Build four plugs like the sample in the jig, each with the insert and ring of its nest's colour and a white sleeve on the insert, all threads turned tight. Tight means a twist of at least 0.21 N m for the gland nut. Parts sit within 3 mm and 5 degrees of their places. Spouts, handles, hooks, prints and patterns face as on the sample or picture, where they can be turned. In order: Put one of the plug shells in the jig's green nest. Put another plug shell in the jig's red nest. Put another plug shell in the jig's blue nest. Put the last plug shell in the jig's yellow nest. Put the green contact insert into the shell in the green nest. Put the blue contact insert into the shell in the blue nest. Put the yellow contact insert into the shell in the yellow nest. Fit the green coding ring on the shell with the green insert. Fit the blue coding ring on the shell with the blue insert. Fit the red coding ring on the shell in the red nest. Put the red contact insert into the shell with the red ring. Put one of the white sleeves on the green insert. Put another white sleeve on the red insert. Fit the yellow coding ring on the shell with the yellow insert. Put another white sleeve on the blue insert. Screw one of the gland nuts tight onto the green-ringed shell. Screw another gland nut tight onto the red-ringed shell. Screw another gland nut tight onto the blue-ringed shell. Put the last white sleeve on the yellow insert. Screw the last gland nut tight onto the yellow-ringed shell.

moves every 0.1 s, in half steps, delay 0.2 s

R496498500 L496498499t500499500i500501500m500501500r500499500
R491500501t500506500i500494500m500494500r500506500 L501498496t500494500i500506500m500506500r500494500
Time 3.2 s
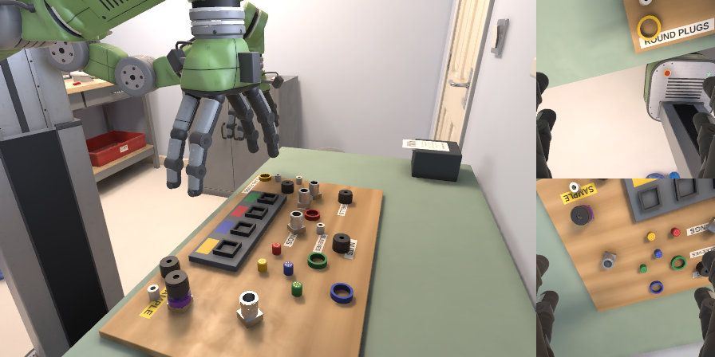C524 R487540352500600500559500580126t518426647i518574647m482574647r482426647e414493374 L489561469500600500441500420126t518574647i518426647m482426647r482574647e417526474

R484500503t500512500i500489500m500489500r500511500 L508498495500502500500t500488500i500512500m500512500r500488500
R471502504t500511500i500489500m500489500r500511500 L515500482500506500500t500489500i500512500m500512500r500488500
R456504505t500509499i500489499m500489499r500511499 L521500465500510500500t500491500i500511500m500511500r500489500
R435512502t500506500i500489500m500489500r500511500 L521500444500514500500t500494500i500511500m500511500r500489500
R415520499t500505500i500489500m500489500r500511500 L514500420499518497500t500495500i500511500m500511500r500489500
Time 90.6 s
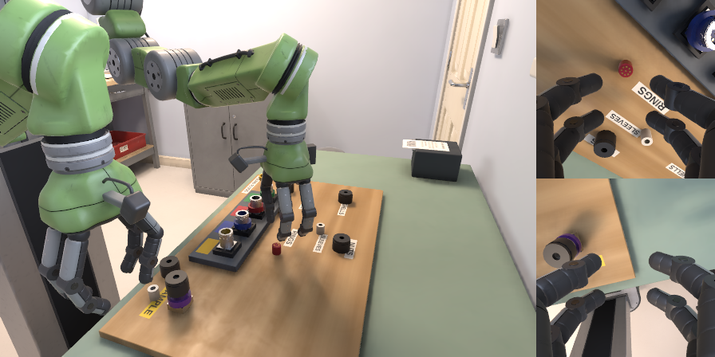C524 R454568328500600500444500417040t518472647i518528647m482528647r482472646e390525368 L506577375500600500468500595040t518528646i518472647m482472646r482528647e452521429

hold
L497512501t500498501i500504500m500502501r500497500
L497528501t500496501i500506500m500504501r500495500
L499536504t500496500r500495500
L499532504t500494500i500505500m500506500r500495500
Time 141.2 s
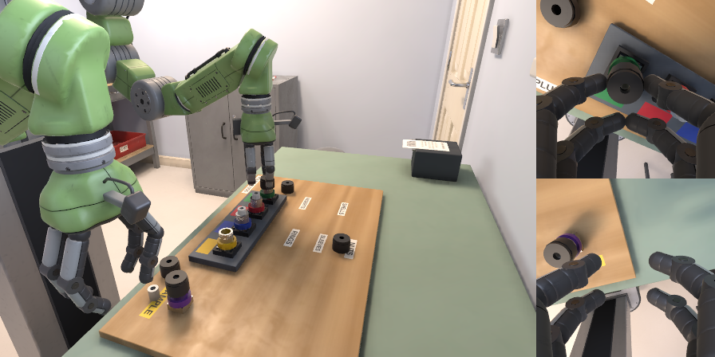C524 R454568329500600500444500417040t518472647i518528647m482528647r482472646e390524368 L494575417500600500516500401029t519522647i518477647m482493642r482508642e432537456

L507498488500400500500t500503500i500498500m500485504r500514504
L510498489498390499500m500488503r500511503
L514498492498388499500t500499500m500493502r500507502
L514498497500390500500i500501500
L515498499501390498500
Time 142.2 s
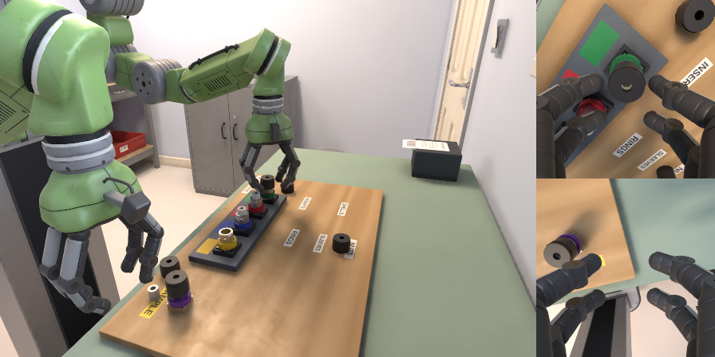C524 R454568329500600500444500417040t518472647i518528647m482528647r482472646e390524368 L500575413500600500592500540037t519527647i518473647m482474646r482526646e436527454

L505500517500388500500e500496506
L502500518501388498500e498510506
L500498517501390498500e497508508
L498496518500390500500e495502507
Re503498499 L493500519500388500500e493508508
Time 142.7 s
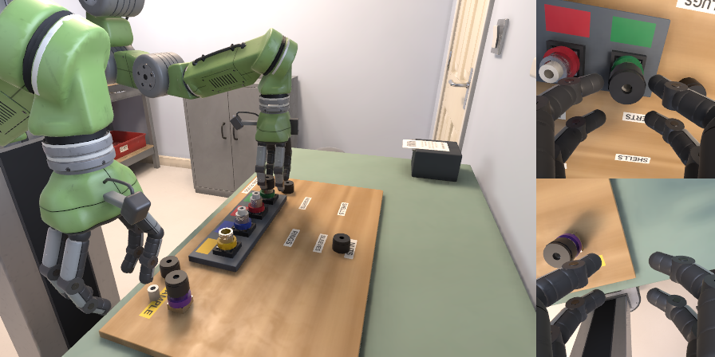C524 R454568329500600500444500417040t518472647i518528647m482528647r482472646e390525368 L502575417500600500512500599037t519527647i518473647m482474646r482526646e436524455

L488500515500388500500e491508507
L487500512500388500500e489510507
L485498512500390500500e489508507
L482500508500390500500e487506506
Re503498499 L482498504500388500500e488506504
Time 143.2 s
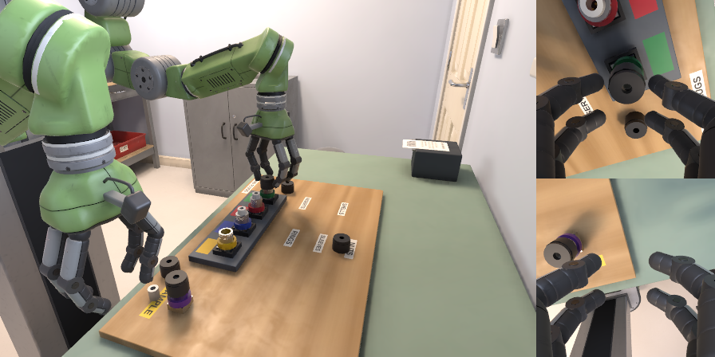C524 R454568329500600500444500417040t518472647i518528647m482528647r482472646e391525368 L501575421500600500421500561037t519527647i518473647m482474646r482526646e434526457

L481498499500388500500e490506503
Re500498500 L482500498500388500500e490508503
L483500494500390500500e493504502
L486500493500388500500e494500500
L486498491500392500500e496496499
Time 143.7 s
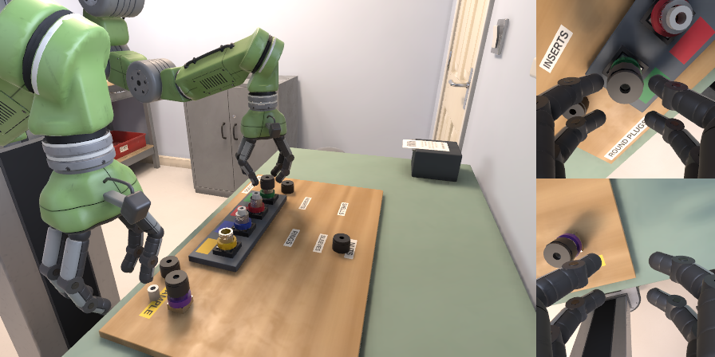C524 R454568329500600500444500417040t518472647i518528647m482528647r482472646e391525368 L496575422500600500407500463037t519527647i518473647m482474646r482526646e430528459

L491498490500414500500e499498497
L495498492500440500500e501500496
L497500497500468500500
hold
hold
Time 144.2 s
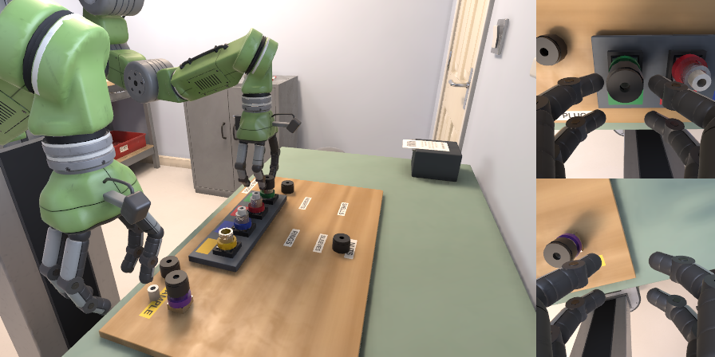C524 R454568329500600500444500417040t518472647i518528647m482528647r482472646e390524368 L494575419500600500466500406037t519527647i518473647m482474646r482526646e429528458

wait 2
Lt500497500i500503500m500502500r500498500
Lt500491500i500509500m500508500r500492500
Lt500488500i500512500m500512500r500489500
Lt500489500i500512500m500512500r500489500
Lt500497499i500506498m500502499r500498499
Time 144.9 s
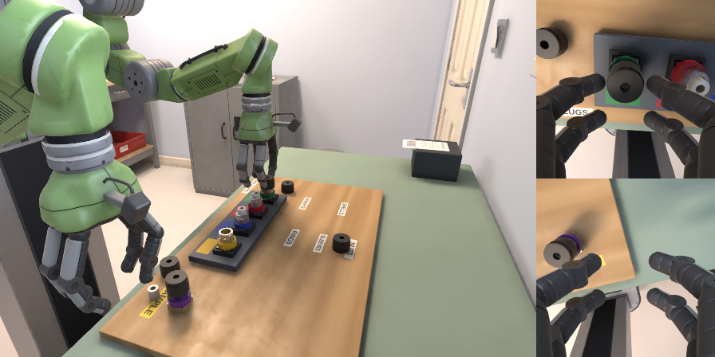C524 R454568329500600500444500417040t518472647i518528647m482528647r482472646e390524368 L494575419500600500470500405032t519523647i518476647m482476646r482524646e429528458

Lt500492495i500516493m500507496r500492496
Lt500485492i500524488m500514492r500486492
Lt500483492i500524489m500516492r500484492
L499498502500504500500t500481493i500524490m500513495r500488495
L500498504500526500500m500507497
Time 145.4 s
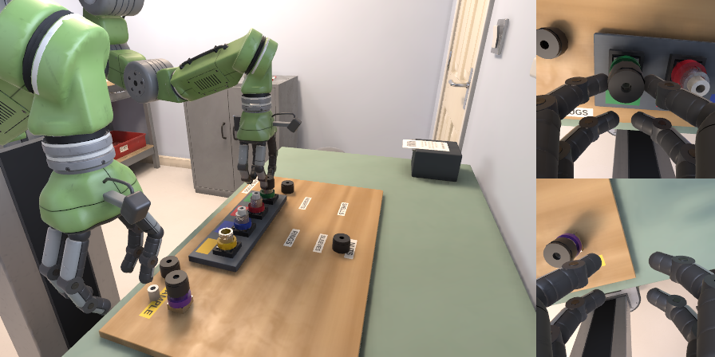C524 R454568329500600500444500417040t518472647i518528647m482528647r482472646e390524368 L494575419500600500470500405026t519521647i518479647m482490643r482511643e429528458

L502500507498552499500
L505500510498580499500m500507497
Re501498498 L508500514500602500500e509524499
L513500511500612500500e515524495
Re503502499 L514500507500612500500e517522494
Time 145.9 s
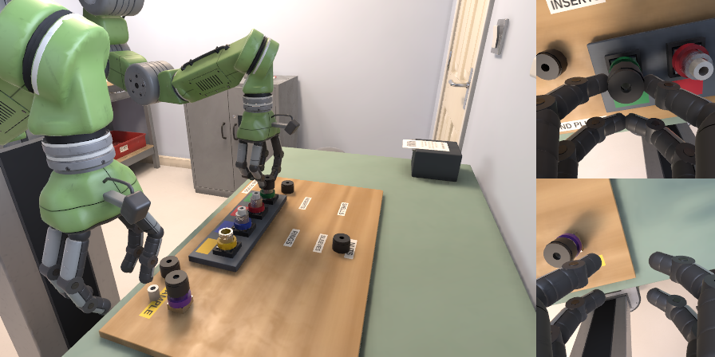C524 R454568329500600500444500417040t518472647i518528647m482528647r482472646e390524368 L494575420500600500439500421025t519520646i518479646m482494641r482506641e430529459

L515498506500612500500e517510494
L516500502500614500500e515500495
L516500497500614500500
L513500494500614500500
L512500491500612500500e514504490
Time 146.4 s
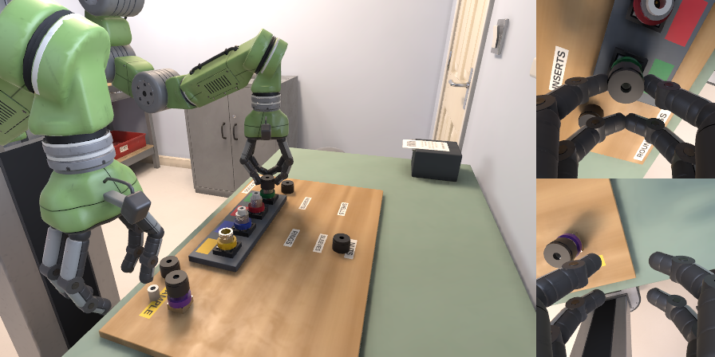C524 R454568329500600500444500417040t518472647i518528647m482528647r482472646e390524368 L499575422500600500401500513025t519520647i518479646m482494641r482506641e433533457

L510500489498612499500e512496491
L507498486498614499500e510496491
L504498484501614498500e510502491
L500500483501612498500e508502490
L495500483500612500500e505500491
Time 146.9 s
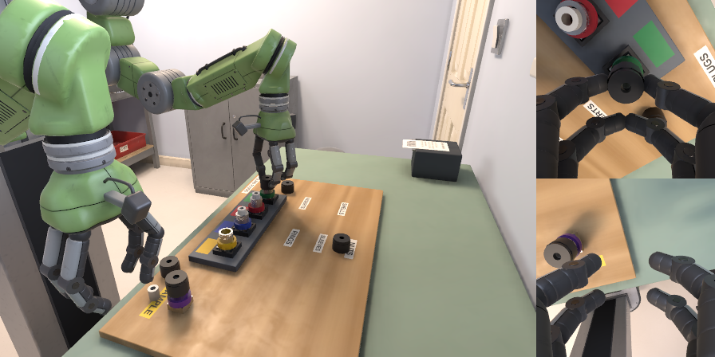C524 R454568329500600500444500417040t518472647i518528647m482528647r482472646e390524368 L502575419499600500462500593025t519520647i518479646m482494641r482506641e437533455

Re503498499 L493500485498612499500e502504494
L490500486498614499500e499502497
L485498488500614500500e496500499
L483498489500614500500e494502500
L483500494500612500500e491502501
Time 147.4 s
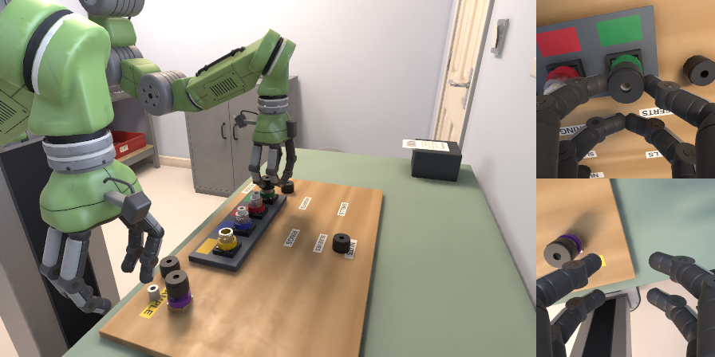C524 R454568329500600500444500417040t518472647i518528647m482528647r482472646e390524368 L502576415500600500561500579025t519520647i518479646m482494641r482506641e438534453

L482500498500614500500e490502503
L480498501499614502500e490502503
L482498504499612502500e490502505
L482500508500612500500e487500506
L483500511500614500500e486504508
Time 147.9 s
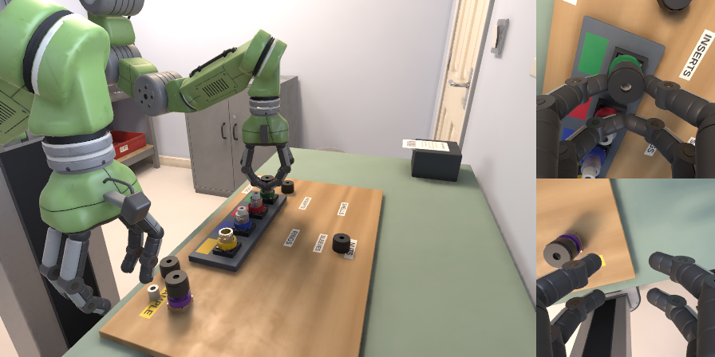C524 R454568329500600500444500417040t518472647i518528647m482528647r482472646e390524368 L497576413500600500599500486025t519520647i518479646m482494641r482506641e435534454

L486500514500614500500e490508509
L490500516500608500500e495514507
Re503502499 L493498514500592500500e499518504
L496498511499570502500
L497500508500538500500
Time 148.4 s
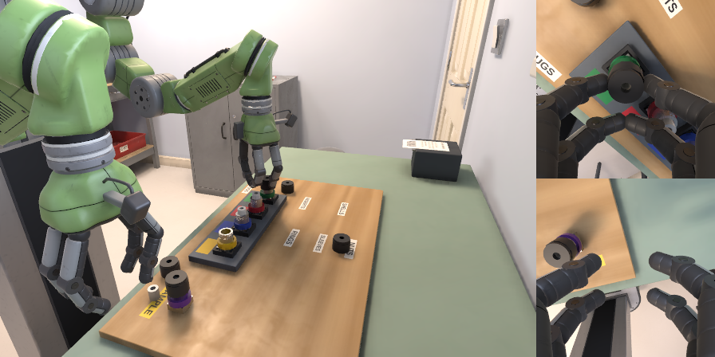C524 R454568329500600500444500417040t518472647i518528647m482528647r482472646e390525368 L494576416500600500539500408025t519520647i518479646m482494641r482506641e432536456

L499500504
hold
hold
L497498501500498500500t500491497i500513496m500504498r500496498
L498498499500494500500t500499500i500501500m500501500r500499500
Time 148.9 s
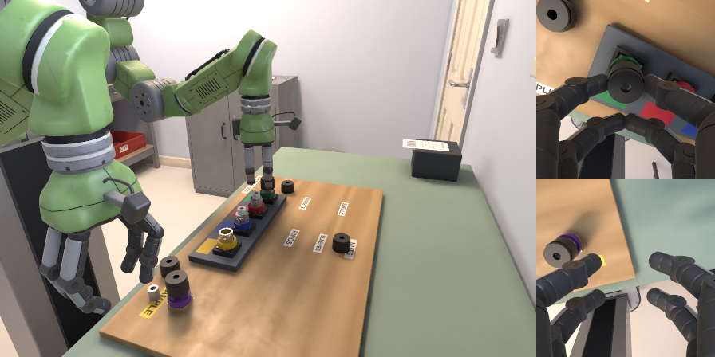C524 R454568329500600500444500417040t518472647i518528647m482528647r482472646e390524368 L493576417500600500507500400025t519520647i518479646m482494641r482506641e432539456

L498498499500488500500t500501500i500499500m500499500r500501500
L499498497500480500500t500502500i500499500m500498500r500502500
L500498496500460500500t500502500i500499500m500498500r500502500
L501498492500440500500t500502500i500498500m500497500r500503500
L504498489500416500500t500505500i500494500m500488503r500512503
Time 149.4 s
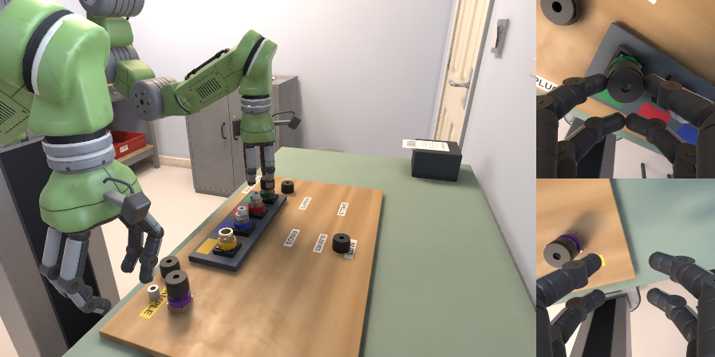C524 R454568329500600500444500417040t518472647i518528647m482528647r482472646e390524368 L494575417500600500519500402030t519523647i518477647m482492642r482508642e432538456

L509498488500398500500i500495500m500486504r500514504
L510498489500390500500t500502500i500498500m500486504r500514504
L512498491498390499500m500491502
L514498497499390497500m500495501r500505501
L515498499500388500500m500497501
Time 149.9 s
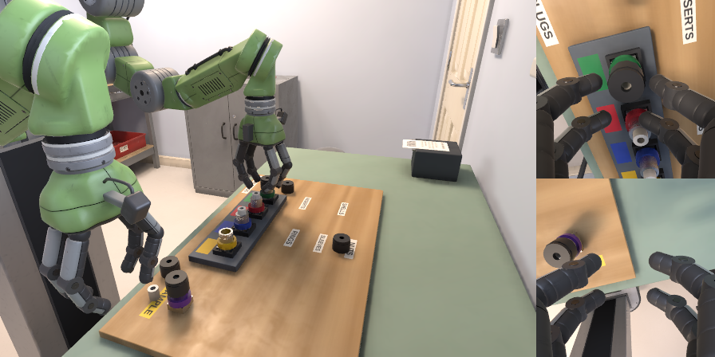C524 R454568329500600500444500417040t518472647i518528647m482528647r482472646e390524368 L496575413500600500587501451039t519527647i518472647m482478646r482522646e433533455

L516498502500388500500
L515498506500390500500r500501500e510484497
L512500509500388500500m500499500e506490500
Re500500500 L511500510500388500500e506484502
Re501504498 L510498514501390498500e503484503
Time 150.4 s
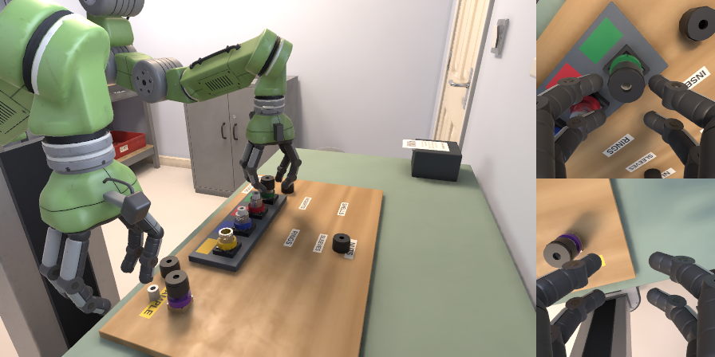C524 R454568329500600500444500417040t518472647i518528647m482528647r482472646e390524368 L500575414500600500587500550038t519527647i518473647m482474647r482526646e436527454

L506498517501390498500e500494504
L502500518500390500500e500504506
L500498517500390500500e498506506
L496498518500388500500e495506507
L493498519500388500500e493506508
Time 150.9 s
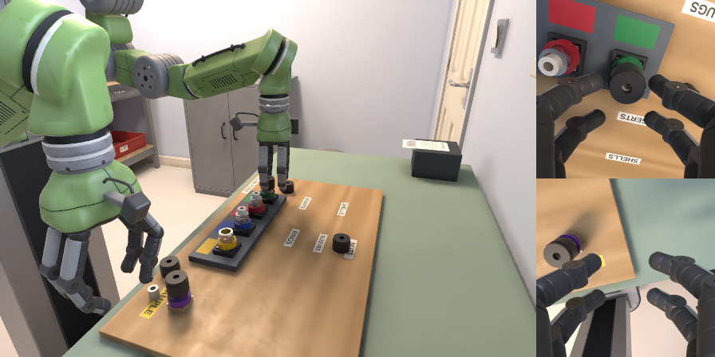C524 R454568329500600500444500417040t518472647i518528647m482528647r482472646e391525368 L502575417500600500502500600038t519527647i518473647m482473647r482526646e436525455

L490500516500388500500e491506507
L486500514500388500500e488506509
L483498511500388500500e486504508
L482498508500388500500e487506506
L483498505500390500500e490508505
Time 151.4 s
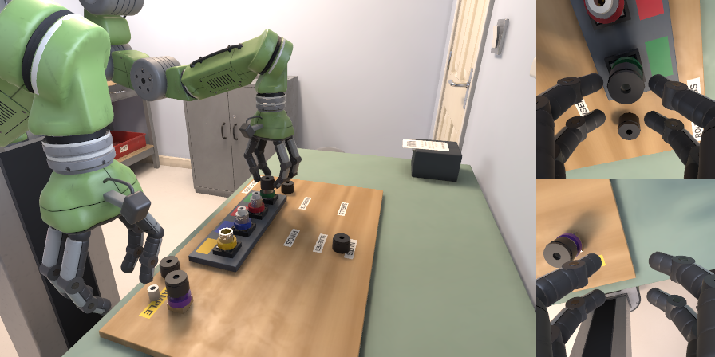C524 R454568329500600500444500417040t518472647i518528647m482528647r482472646e391525368 L500575421500600500415500552038t519527647i518473647m482473647r482526646e434526457

L483500500500390500500e490506503
L482500498500388500500e491502501
L483498494500388500500e491502501
L484498490500388500500e496504499
L487500489500392500500e497498497
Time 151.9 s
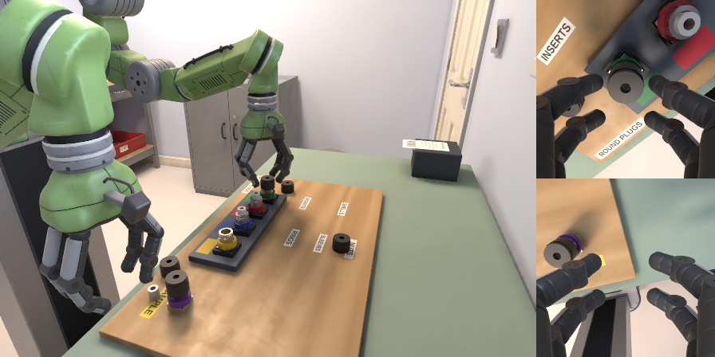C524 R454568329500600500444500417040t518472647i518528647m482528647r482472646e391525368 L496575421500600500411500454038t519527647i518473647m482473647r482526646e430528459

L491500490500414500500e499496497
L494498493500440500500e501500498
L496500499500470500500e503504499
L498498499500490500500
hold
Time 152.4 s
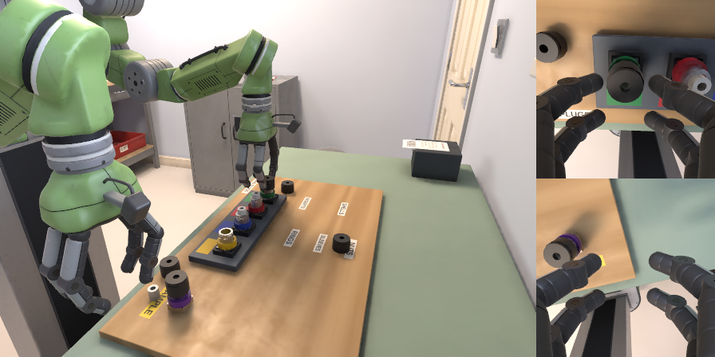C524 R454568329500600500444500417040t518472647i518528647m482528647r482472646e391525368 L494575419500600500469500405038t519527647i518473647m482473647r482526646e429528458

hold
Lt500496500i500504500m500503500r500498501
Lt500491500i500509500m500509500r500492501
Lt500487500i500513500m500513500r500489501
Lt500491500i500509500m500509500r500491500
Lt500495497i500510496m500506497r500494497
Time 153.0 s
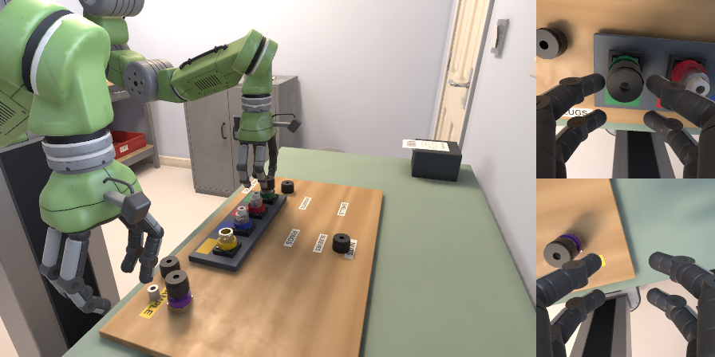C524 R454568329500600500444500417040t518472647i518528647m482528647r482472646e391525368 L494575419500600500470500404031t519523647i518476647m482476647r482524647e429528458

Lt500489494i500519491m500511494r500488493
L499502504500504500500t500485492i500525488m500516491r500483491
L500500504498526499500i500523490r500487493
L501500509498552499500t500481493i500525490m500510496r500490496
L506500513500580500500r500492497
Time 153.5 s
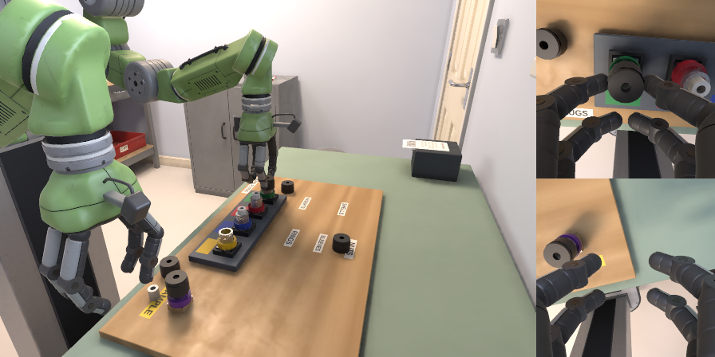C524 R454568329500600500444500417040t518472647i518528647m482528647r482472646e391525368 L494575419500600500469500405025t519521647i518479646m482493642r482507642e429528458

L509500512500602500500m500508497
L511500510500610500500
L514500509500612500500
L515500506500614500500
L517500500500614500500
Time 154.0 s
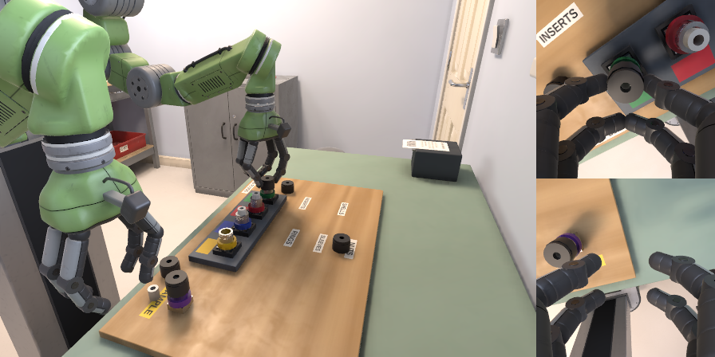C524 R454568329500600500444500417040t518472647i518528647m482528647r482472646e391525368 L496576421500600500412500452025t519520647i518479646m482494642r482506641e430531459

L516500497500614500500
L515500495500612500500e516502491
L512500491501612498500
L509500488501614498500
L507500486500614500500e513502488
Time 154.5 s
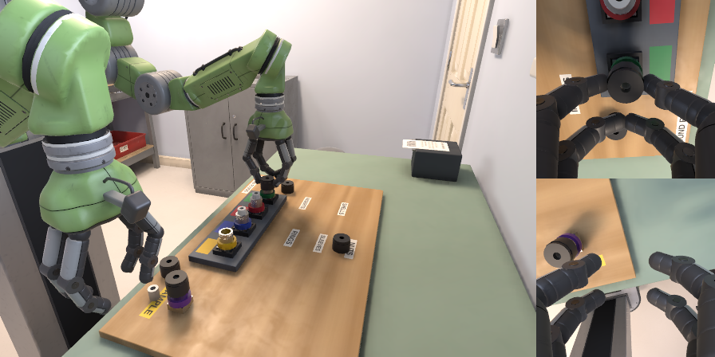C524 R454568329500600500444500417040t518472647i518528647m482528647r482472646e391525368 L500576421499600500415500552025t519520647i518479646m482494642r482506642e435534457

L504500484500612500500e510498491
L500500483498612499500e507498492
L495500483498614499500e505500493
L493500485500614500500e503502492
L488500485500612500500e500502494
